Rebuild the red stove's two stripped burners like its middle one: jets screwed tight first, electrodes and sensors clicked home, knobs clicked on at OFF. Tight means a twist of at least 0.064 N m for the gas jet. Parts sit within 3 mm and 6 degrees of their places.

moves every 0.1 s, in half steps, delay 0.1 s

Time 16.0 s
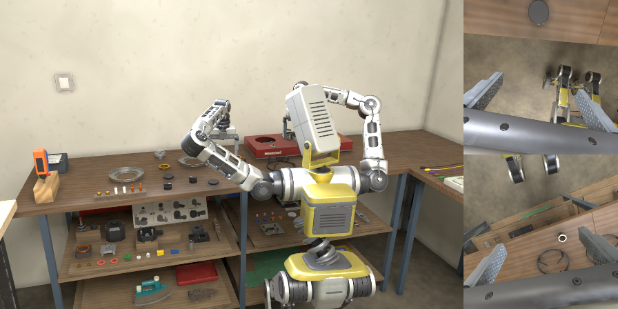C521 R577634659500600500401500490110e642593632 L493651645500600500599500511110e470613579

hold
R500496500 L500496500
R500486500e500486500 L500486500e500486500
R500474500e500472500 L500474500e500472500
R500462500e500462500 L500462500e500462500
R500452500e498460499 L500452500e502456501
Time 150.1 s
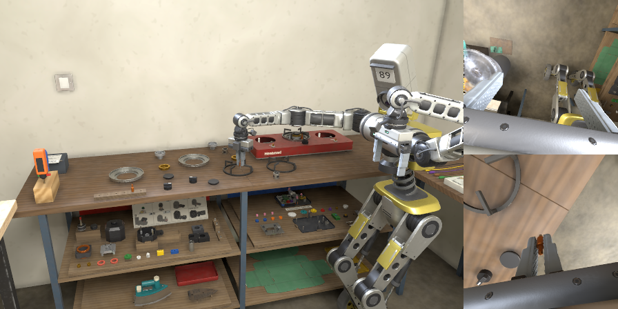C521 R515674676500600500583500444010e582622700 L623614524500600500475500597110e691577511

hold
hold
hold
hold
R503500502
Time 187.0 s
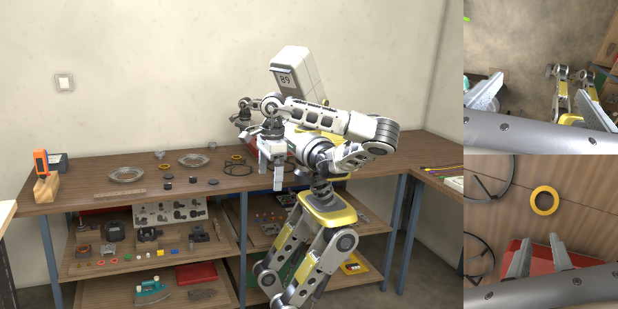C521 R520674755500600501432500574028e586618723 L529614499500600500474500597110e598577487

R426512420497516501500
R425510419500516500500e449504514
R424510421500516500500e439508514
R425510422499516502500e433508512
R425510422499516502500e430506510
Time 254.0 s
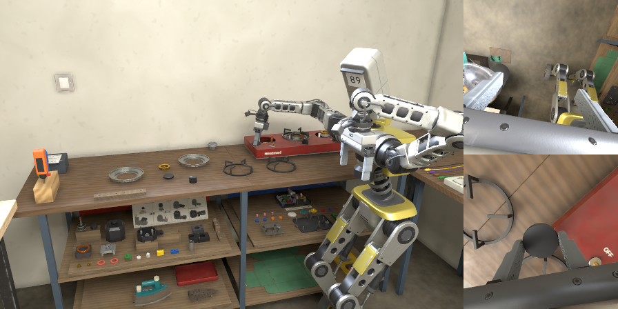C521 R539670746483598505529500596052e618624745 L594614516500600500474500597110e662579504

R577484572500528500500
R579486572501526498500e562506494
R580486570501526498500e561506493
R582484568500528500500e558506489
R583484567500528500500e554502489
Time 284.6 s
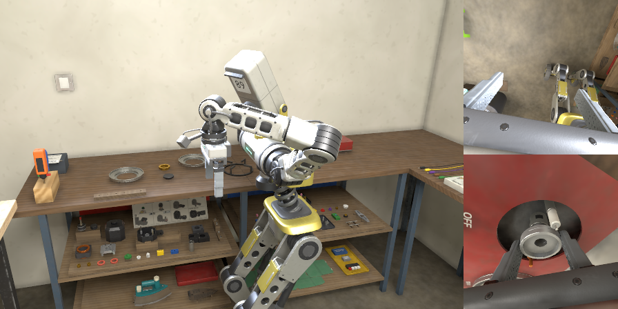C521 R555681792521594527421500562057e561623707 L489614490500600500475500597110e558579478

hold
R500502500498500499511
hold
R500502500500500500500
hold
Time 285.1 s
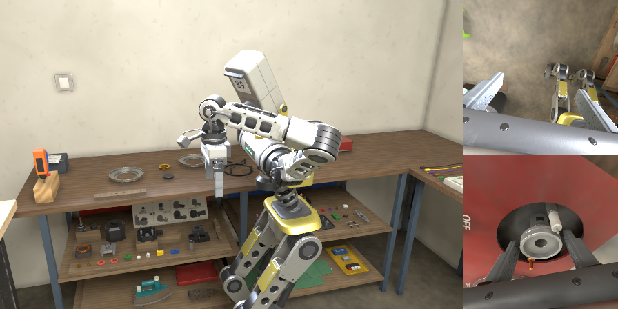C521 R555682792521594526421500562068e561624707 L489614490500600500475500597110e558579478

R500494500
R495474497500502500500
R486456493499504502507e502480497
R466458482496508502500e499482497
R446470473495514504500e495488504
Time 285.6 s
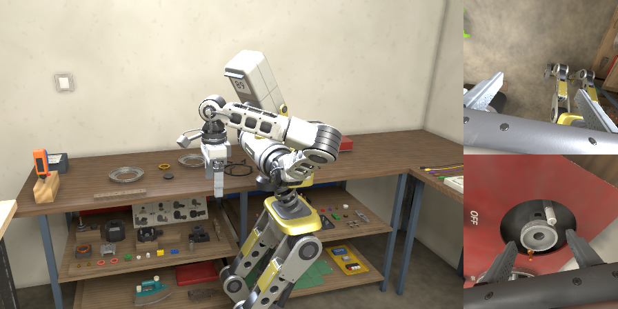C521 R553675790521594526423500564075e561621707 L489615490500600500475500597110e558579478

R424488462494518505500
R408506454493522507500
R403514447493524507500
R403514447493524507500
R404512449493524507500e473510515
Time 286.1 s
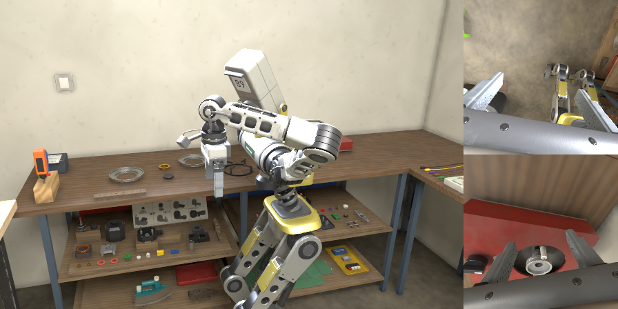C521 R530674779520597516436500577075e558619708 L489615490500600500475500597110e558578477

R403512450493524510500e473516515
R402512449493524510500e471512514
R402512449495524511493e467510516
R403514450496524509500e465512515
R402510449495524511500e461514517
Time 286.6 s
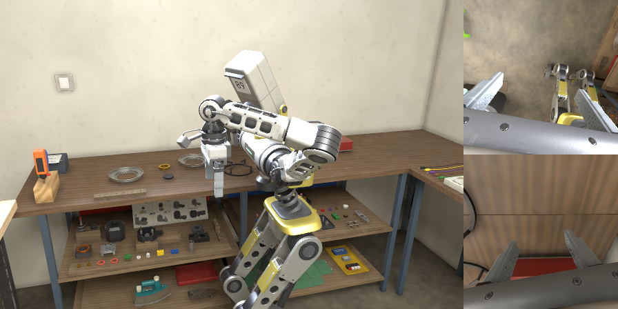C521 R503678765514599507455500589068e551622713 L489615490500600500475500597110e558579478

R402512449495524511500e458514515
R403512447496524509500e457510514
R404512449496524509500e455508513
R403512450498524511507e450508512
R402512449498524511500e450510509
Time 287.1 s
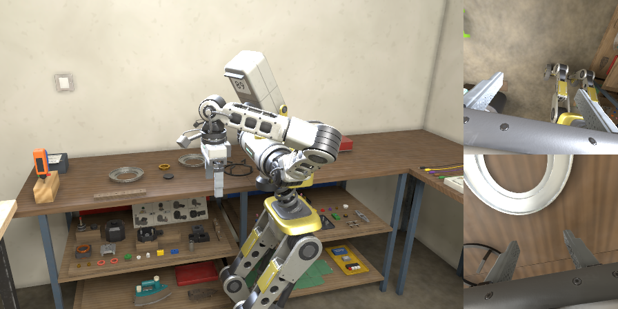C521 R477681751506600501476500597072e539625717 L489615490500600500475500597110e558579478

R402510449498524511500e445506509
R402510449499522512500e445504506
R404512449499522512500e443500505
R404512449499524512500e438502501
R404512449499524512500
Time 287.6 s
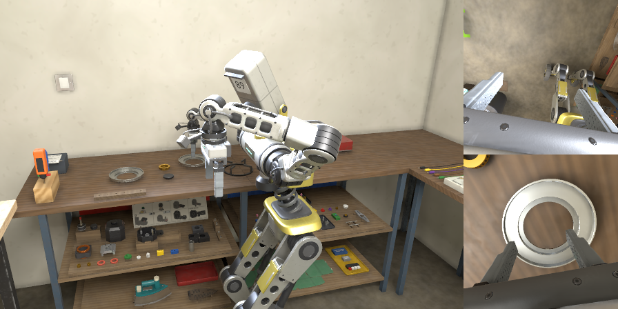C521 R450684737496600500498500600075e523626719 L489615490500600500475500597110e558579478

R403510450501524513500
R405512451502524511500
R408512451500522510500
R415514454500520510500
R435512465502516508500
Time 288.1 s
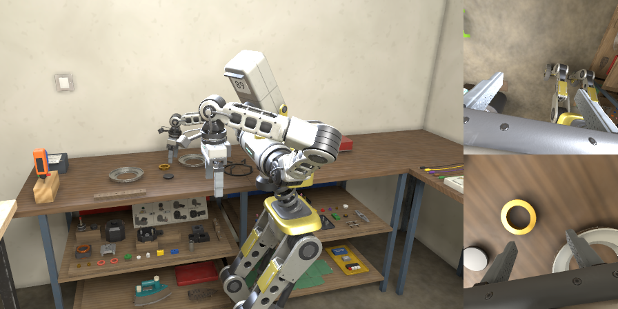C521 R424687723487599502520500598075e505625717 L489614490500600500475500597110e558579478

R454510475503512507500
R475506487
R492502497500502500500
hold
hold
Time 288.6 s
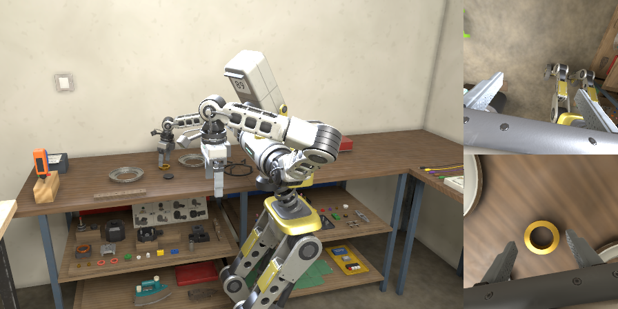C521 R415689719484599504527500596075e496624715 L489614490500600500475500597110e558579478

R502514501
R502526501
R502528501
R500520500
R500512500
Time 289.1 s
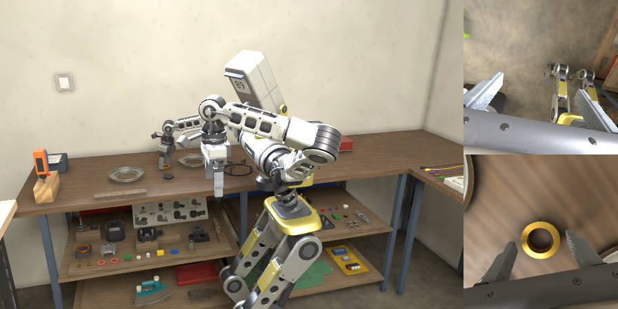C521 R416694719484599504527500596075e495625715 L489614490500600500475500597110e558579478

hold
hold
R500500500502500501460
R500500500502500501460
R500500500500500500460
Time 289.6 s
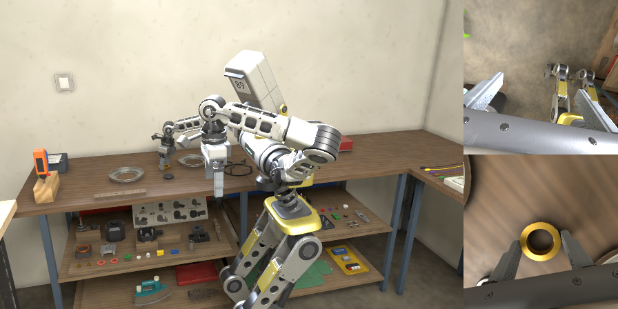C521 R416695719483598505527500596058e495625715 L489614490500600500475500597110e558579478

R500500500500500500490
R500500500500500500490
R500500500500500500490
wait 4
R507478505500502500500
R514460512500506500500
R531454529500514500500
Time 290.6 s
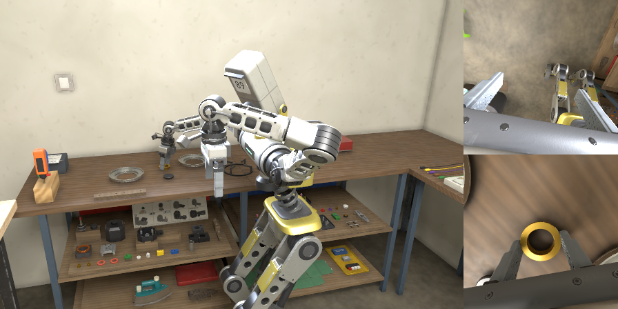C521 R416694719483598505528500596058e496625715 L489614490500600500475500597110e558579478

R552460548500522500500
R569470562500528500500
R577478568500530500500e570510512
R582482568500532500500e570514507
R583484567500534500500
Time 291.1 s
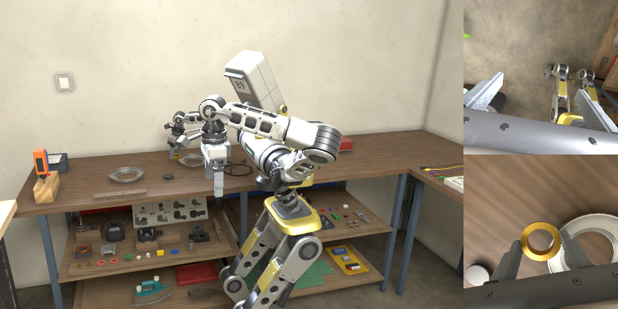C521 R431684733485598508547500588058e511625718 L489615490500600500475500597110e558579478

R584486565500534500500
R587486565500532500500
R586484562500532500500e558506497
R590486560501532498500e555506494
R590484557500534500500e555504491
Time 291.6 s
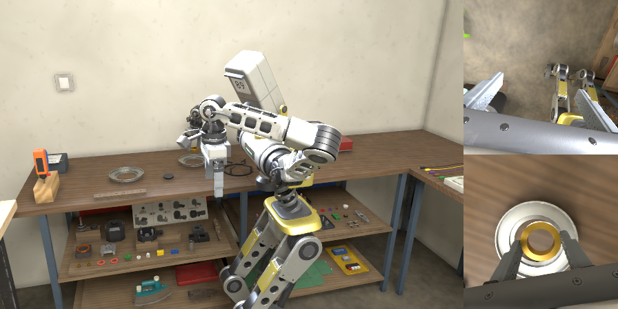C521 R454680750487598513572500569058e529627719 L489615490500600500475500597110e558579478

R592484556500534500500e554502489
R593486555500532500500e550502488
R593486552500532500500e545500487
R594484550500534500500e540496488
R596484547501534498500e538494487
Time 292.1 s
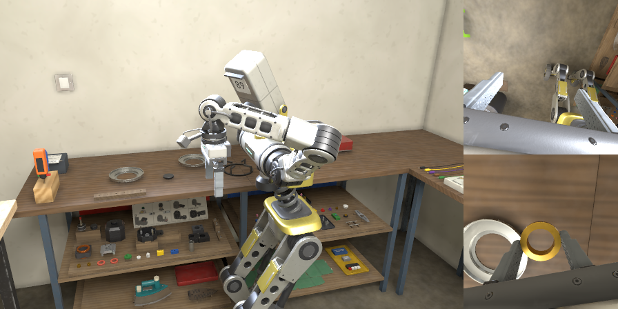C521 R479676765492598516590501544058e543627715 L489614490500600500475500597110e558579478

R597486545501532498500e536496486
R597486543500532500500e530496489
R598484541500532500500e527494489
R599484539500532500500e524490490
R601486536501534498500e520492492
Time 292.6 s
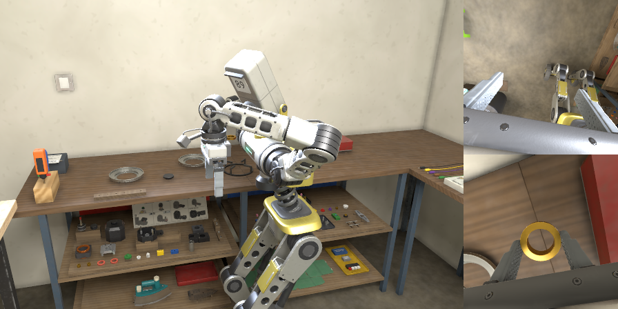C521 R506672777497598517599500514058e552626712 L489614490500600500475500597110e558579478

R600484535501534498500
R601486533500532500500
R603488530500532500500
R603490527501532498500
R598494524501532498500
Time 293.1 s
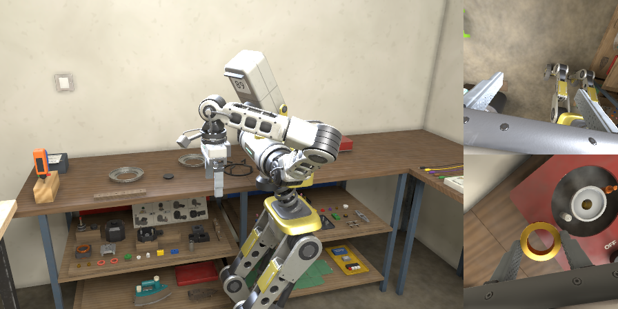C521 R534669787503599517598500482058e556623710 L489614490500600500475500597110e558579478

R581498520500526500500
R563504514500520500500
R538518509501512498500
R519528504501506498500
R506520502
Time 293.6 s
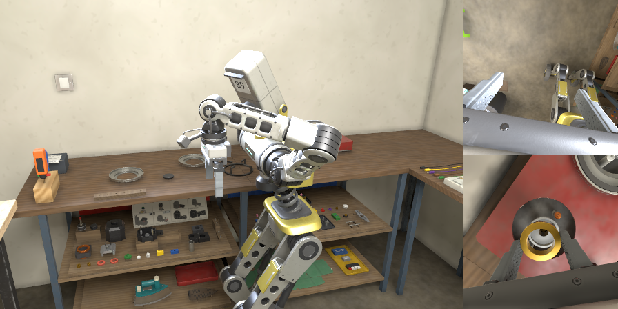C521 R554670791506599516592500461058e555622711 L489614490500600500475500597110e558579478

hold
R500500500
hold
hold
R497506498
R497516498
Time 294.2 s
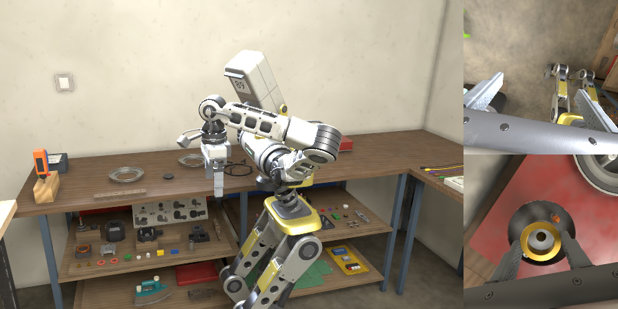C521 R555673791507598516592500461058e555623711 L489614490500600500475500597110e558579478

R498522499
R500522500
R500512500
hold
hold
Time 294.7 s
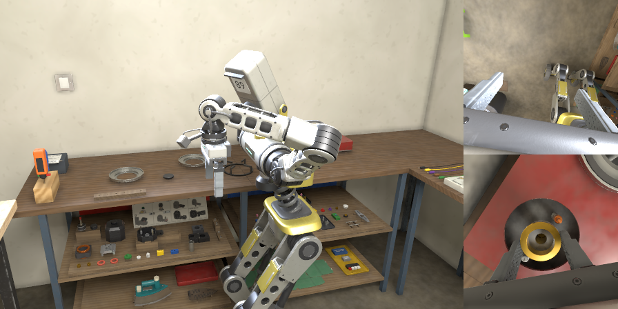C521 R554677791507598516592500461058e555625710 L489614490500600500475500597110e558579478

R500502500500500500511
hold
hold
hold
R498496499
R492478497e501496503
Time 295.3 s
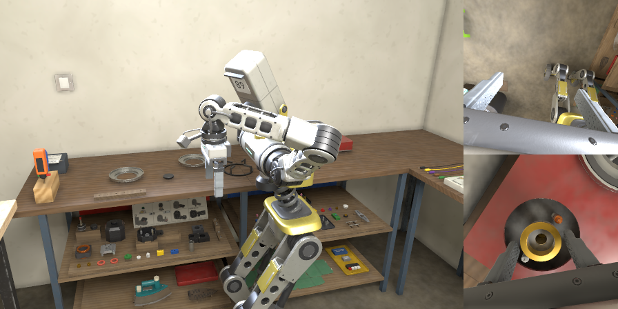C521 R554678791507598516592500461069e555626710 L489614490500600500475500597110e558579478

R481460496
R456464489500498500500
R431478484
R410494479500496500500
R397504473500494500500
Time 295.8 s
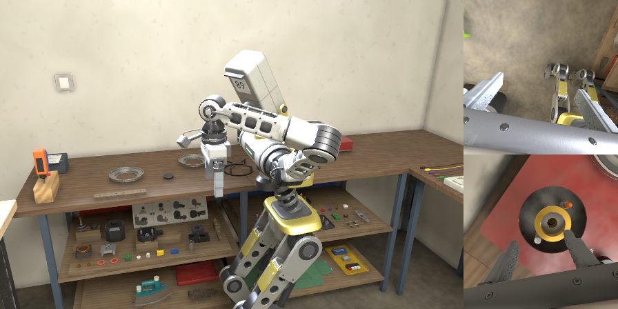C521 R545670789507598516592500462069e556623710 L489614490500600500475500597110e558579478

R395510466e492512504
R396514464499496502500e485516507
R398514461499494502500e482514509
R399512457500494500500e478508511
R400514455500494500500e476506510
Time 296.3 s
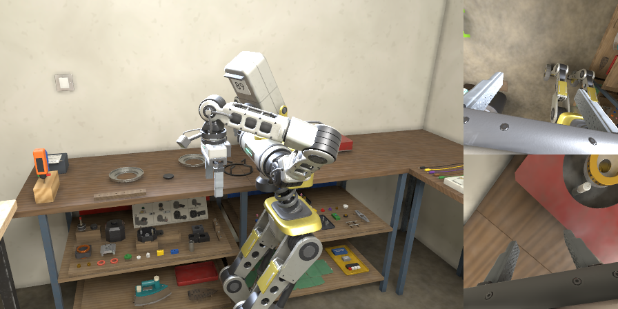C521 R517673780506598517594500466069e554626711 L489614490500600500475500597110e558579478

R402514452e468506514
R403514447499496502500e465504515
R405514444499494502500e464506514
R410514440500494500500e462508513
R411512439500496500500
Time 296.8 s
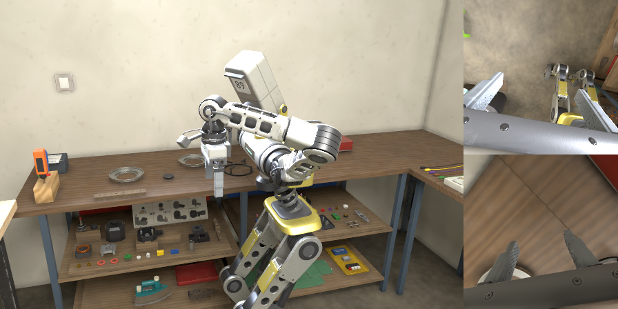C521 R490677767505598517595500470069e545627715 L489614490500600500475500597110e558579478

R412512434497496501500
R415514429497494501500
R419514427500494500500e449502511
R420512425500496500500e448504508
R422512422500496500500e447498507
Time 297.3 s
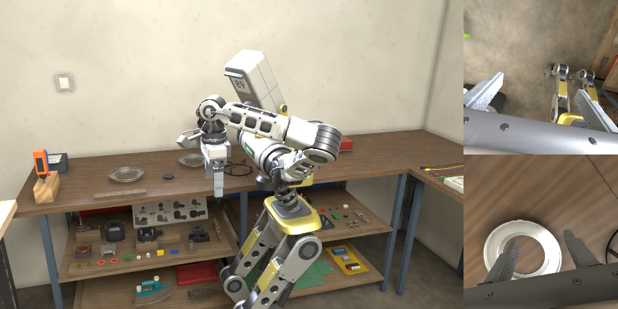C521 R467680748505598517597500475069e533627718 L489615490500600500475500597110e558579478

R426512420500494500500e446494504
R431514416500494500500
R431512413499496502500
R435514411499496502500
R438514411500494500500
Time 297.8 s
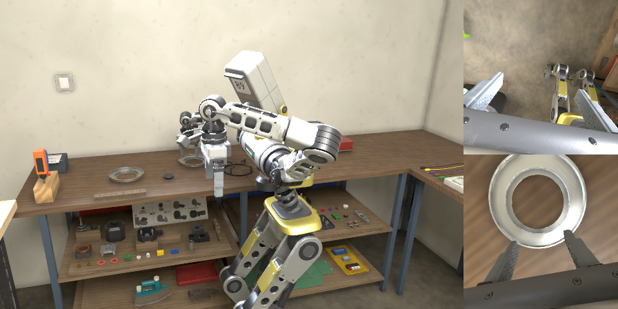C521 R447684726504598517598500479069e516626719 L489614490500600500475500597110e558579478

R442514409500494500500
R445514406
R450514407497496501500
R454512412497494501500
R464512432500496500500
